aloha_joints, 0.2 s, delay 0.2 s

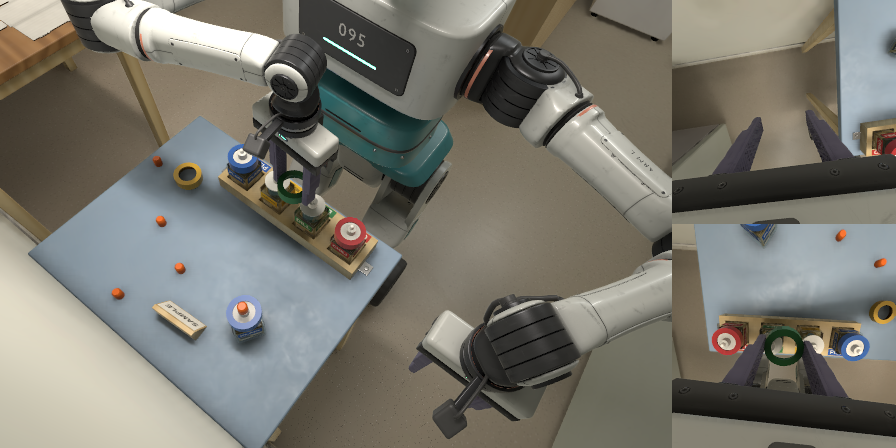R joints 93 10 -81 114 -83 98 -70, 299 16 173, 0 -1 -100, -8 -100 1, 57. L joints 97 72 -85 105 -85 100 -147, 420 385 179, 0 0 -100, 0 -100 0, 68. Torso joints 343. Base. Camera 608 272 800, -42 -22 -88, -60 79 9
[1.691, 1.261, -1.492, 1.829, -1.482, 1.748, -2.565, 0.53, 1.631, 0.169, -1.406, 1.998, -1.445, 1.712, -1.222, 0.45, 0.343, 0.000, 0.000, 0.000]

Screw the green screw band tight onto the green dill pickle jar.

[1.691, 1.262, -1.491, 1.829, -1.481, 1.747, -2.565, 0.53, 1.550, 0.088, -1.500, 2.011, -1.558, 1.639, -1.380, 0.38, 0.343, 0.000, 0.000, 0.000]
